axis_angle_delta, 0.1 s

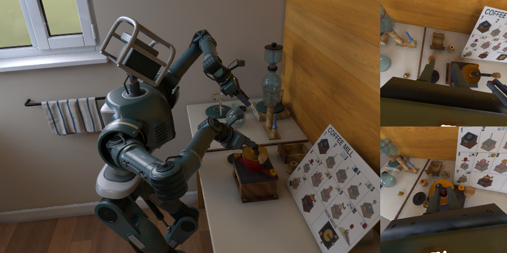R 453 -38 243, 60 55 -57, 67 -74 -1, 18. L 433 161 313, 63 11 -77, 17 -99 0, 42. Base. Camera 479 -1116 933, -19 85 -50, 98 18 -6

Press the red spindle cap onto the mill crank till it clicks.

right position: 0.1 2.4 -0.7; rotation: -0.38 -0.08 -0.92 0.4; gripper: 0.0
left position: 0.0 0.0 0.0
base: 0.0 0.0 0.0
